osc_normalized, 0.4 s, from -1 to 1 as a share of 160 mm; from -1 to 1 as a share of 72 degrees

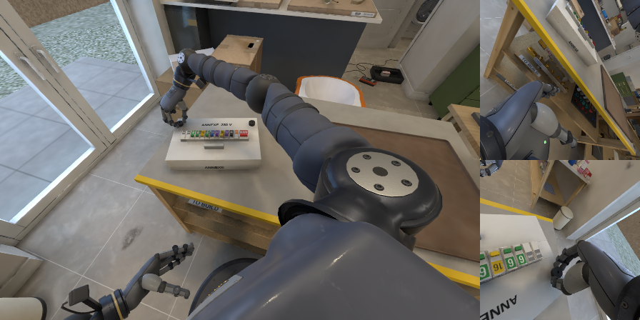R 664 -242 80, 0 -1 -100, 8 100 -1, 19, tips 15 27 124, 24 60 125, 6 60 125, -10 40 64, -22 39 58. L 236 10 23, -60 -78 -18, -76 49 42, 96, tips 15 12 123, 21 -106 124, 4 -106 125, -13 -107 122, -28 -104 102. Base. Head -43 53. Camera 105 -51 545, 44 -41 -80, -68 -73 0

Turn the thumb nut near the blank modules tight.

[0.004, -0.006, -0.009, 0.001, 0.001, -0.257, 0.93, 0.000, -0.019, 0.006, 0.000, 0.000, 0.000, 0.001, 0.002, 0.004, 0.000, 0.000, -0.021, 0.003, 0.000, -0.019, 0.000, 0.000, 0.000, 0.000, 0.000, 0.000, -1.00, 0.000, 0.000, 0.000, 0.000, 0.000, 0.000, 0.000, 0.000, 0.000, 0.000, 0.000, 0.000, 0.000, 0.000, 0.000, 0.000, 0.000, 0.000, 0.000, 0.000]
